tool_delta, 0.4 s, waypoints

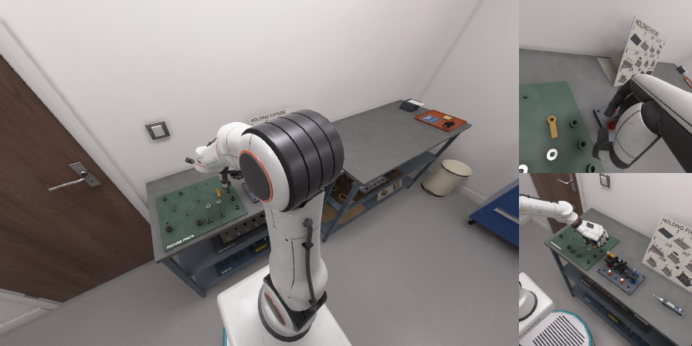R -132 624 571, 1 100 1, 39 -1 92, 14, tips 25 41 154, 24 92 157, 9 62 105, -14 57 94, -30 56 84. Base. Head -28 45. Camera 745, 0 70 71, 100 0 0

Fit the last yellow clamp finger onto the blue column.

R577489532502499553499t500500501i500500500m500500499r500500500l500500499 B500500500 E500500
